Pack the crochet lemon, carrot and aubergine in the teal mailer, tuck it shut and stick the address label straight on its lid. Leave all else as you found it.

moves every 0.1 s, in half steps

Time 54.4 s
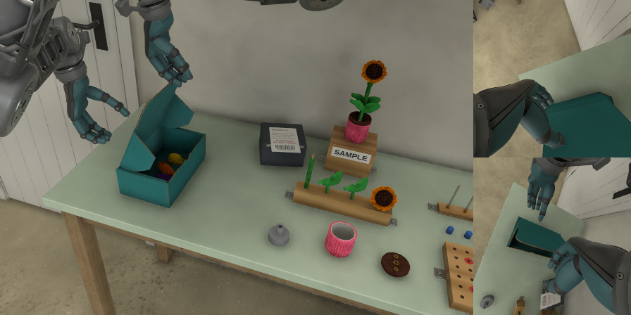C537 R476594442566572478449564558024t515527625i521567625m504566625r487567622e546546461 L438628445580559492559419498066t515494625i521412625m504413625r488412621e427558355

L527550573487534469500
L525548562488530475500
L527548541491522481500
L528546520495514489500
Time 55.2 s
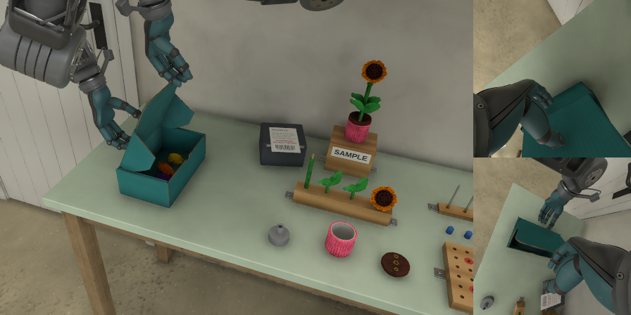C537 R476595442565573477449564558024t515527625i521567625m504566625r487567622e546546461 L446640456585542469543410494066t515494625i521412625m504413625r488412621e433558388

hold
hold
hold
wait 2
R488506504498500496500t500506500i500496500m500495500r500495500e482486505 L501500498500500497500
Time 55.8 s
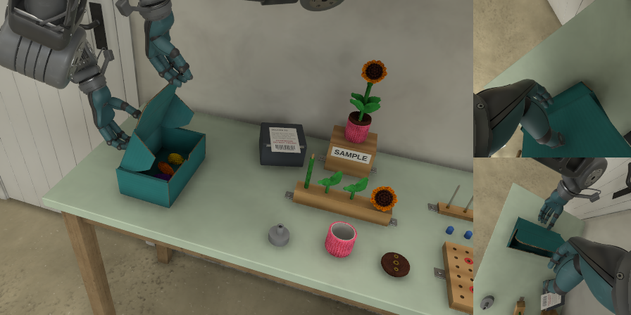C537 R476595442565573477449564558024t515527625i521567625m504566625r487567622e546546461 L446640456585542470543410494066t515494625i521412625m504413625r488412621e433558388

R477510508497500490500e464472506 L504502498497500493500
R475512507i500496500m500495500r500495500e465472505 L506500499497500493500
R482514505498500496500t500505500i500496500m500495500r500495500e477482501 L508500499499500494500
R490516503t500505500i500496500m500495500r500495500 L510502497497500493500
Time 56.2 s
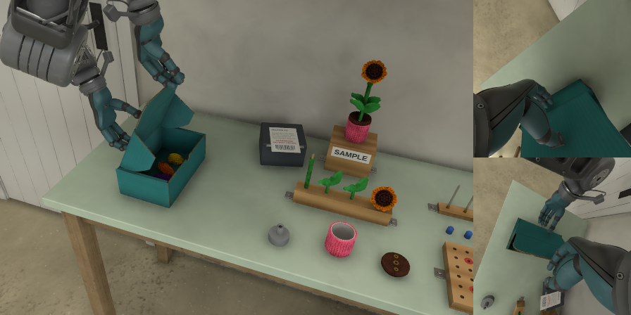C537 R472597443569568476453568556011t515534625i521560625m504559625r487560622e540541462 L447640455587538469538408496066t515494625i521412625m504413625r488412621e433558389

R493514503t500505500i500496500m500495500r500495500 L510502497497500493500
R497514500500500503500t500505500i500498501m500495500r500494500 L507498500499500494500
R501514498502500504500t500505499i500499501m500496500r500494500 L505500496498500496500
R508516496503500507500t500505500i500499502m500497501 L502500497498500496500
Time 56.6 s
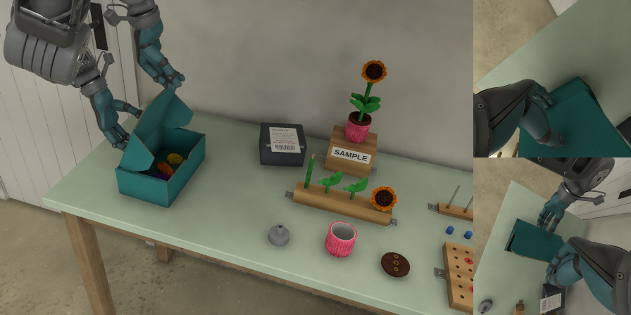C537 R471600444567570477451566557000t515540624i521552624m504551624r487553622e539541461 L448640455589534468535406497066t515494625i521412625m504412625r488412621e434558390

R516518492503500510500t500504500i500499501
R524524487504500512500t500502500i500502501m500502501 L505502496
R526528487505500518500t500507498i500499499m500501500
R536542484508500527500 L507502497501500506500
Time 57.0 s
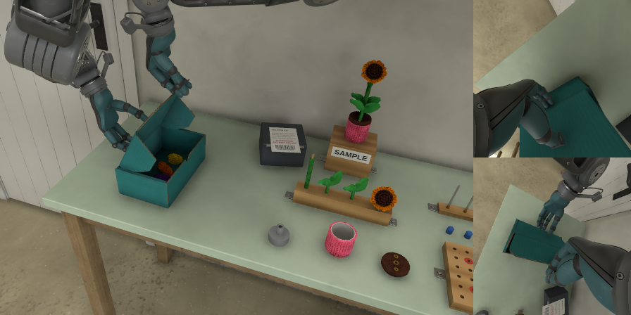C537 R476604442559578479444557560000t514539625i520548624m504546623r487551622e547545463 L448640455589534468535406497066t515494625i521412625m504412625r488412621e434558390

R545558481510500534500 L509500494504500512500m499502500
R548570480514500539500 L516500492505500513500
R543576481514500542500i501503501e594524502 L520502489505500513500
R535578485513500544500e586520497 L520504489504500515500m500504501
